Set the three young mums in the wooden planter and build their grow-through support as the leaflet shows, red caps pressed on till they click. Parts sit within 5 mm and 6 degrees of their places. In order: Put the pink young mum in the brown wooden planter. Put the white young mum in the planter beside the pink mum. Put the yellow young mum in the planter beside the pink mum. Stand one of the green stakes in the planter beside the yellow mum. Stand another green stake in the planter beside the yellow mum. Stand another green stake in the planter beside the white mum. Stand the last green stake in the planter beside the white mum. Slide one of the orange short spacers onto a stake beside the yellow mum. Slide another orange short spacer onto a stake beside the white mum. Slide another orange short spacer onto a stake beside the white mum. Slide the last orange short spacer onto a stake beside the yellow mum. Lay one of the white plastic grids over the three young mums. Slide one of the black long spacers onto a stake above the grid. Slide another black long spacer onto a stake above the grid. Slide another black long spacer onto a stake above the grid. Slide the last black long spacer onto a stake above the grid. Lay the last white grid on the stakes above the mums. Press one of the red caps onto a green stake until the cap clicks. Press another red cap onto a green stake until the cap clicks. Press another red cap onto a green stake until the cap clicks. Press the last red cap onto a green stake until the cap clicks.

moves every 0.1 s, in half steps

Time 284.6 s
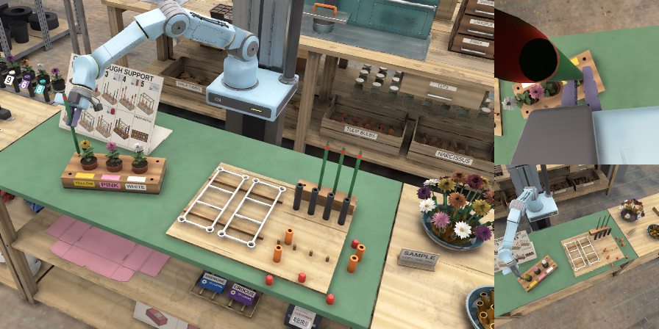C539 R368714558480568430404500527009e445648630

hold
hold
R496504489
R493510476
R489520460500500502500
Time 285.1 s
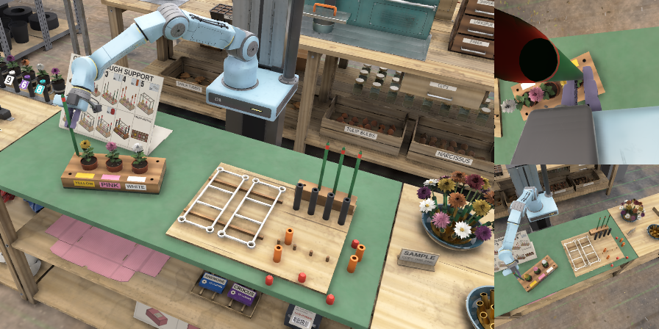C539 R367715555481569430404500527009e444651629

R484524451499500504500
R483526449
R486524456500500502500
R490524471
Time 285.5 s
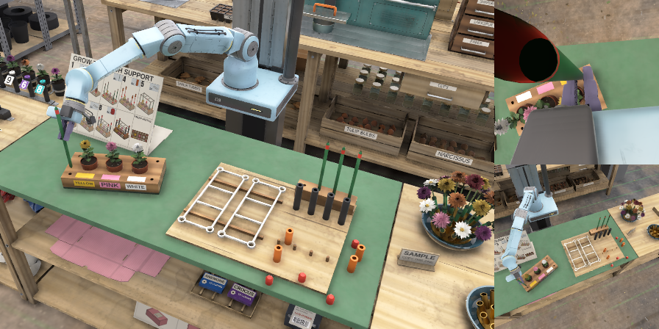C539 R364720545480568430404498527009e441664624

R495526487
R497528497
R498530500
R500538498
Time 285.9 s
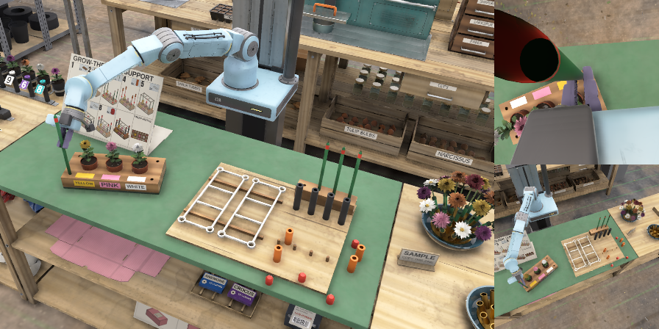C539 R364727543479568429404499527009e439670623

R500542500
R500534502
R500524502500500500510
R500512500
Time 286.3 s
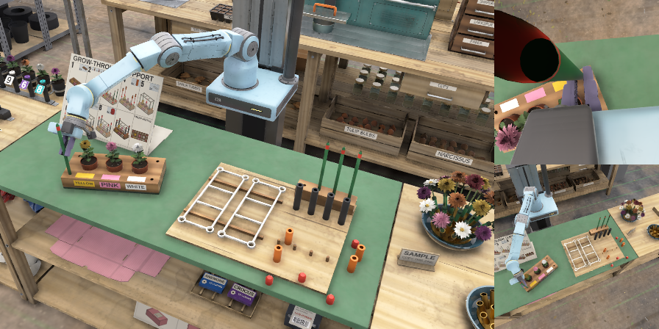C539 R364734543479568429404499527009e438673623

hold
hold
hold
hold
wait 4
